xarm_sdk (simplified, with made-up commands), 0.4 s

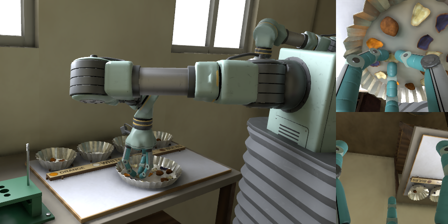R 448 -64 258, 0 0 -100, 0 100 0, 142, tips 0 -82 147, 71 41 147, -71 41 147. L 356 388 28, 0 0 -100, 82 -58 0, 13, tips 0 14 146, 13 -7 146, -14 -8 146. Base. Camera -560 646 468, 91 -33 -24, -32 -94 9
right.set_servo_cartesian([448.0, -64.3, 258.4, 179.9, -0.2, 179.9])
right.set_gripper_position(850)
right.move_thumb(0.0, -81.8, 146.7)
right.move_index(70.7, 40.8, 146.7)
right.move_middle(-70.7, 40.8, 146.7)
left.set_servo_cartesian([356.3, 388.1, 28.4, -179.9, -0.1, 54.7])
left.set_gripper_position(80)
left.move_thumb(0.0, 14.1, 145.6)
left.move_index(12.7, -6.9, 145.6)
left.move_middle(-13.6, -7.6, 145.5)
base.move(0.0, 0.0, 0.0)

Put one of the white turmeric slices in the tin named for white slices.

right.set_servo_cartesian([448.1, -64.2, 258.4, 179.9, -0.2, 179.9])
left.set_servo_cartesian([370.5, 396.0, 65.1, -180.7, 1.5, 50.0])
left.set_gripper_position(0)
left.move_thumb(0.0, 10.4, 143.8)
left.move_index(6.9, -4.1, 143.2)
left.move_middle(-7.9, -4.6, 143.0)
base.move(0.0, 0.1, 0.0)
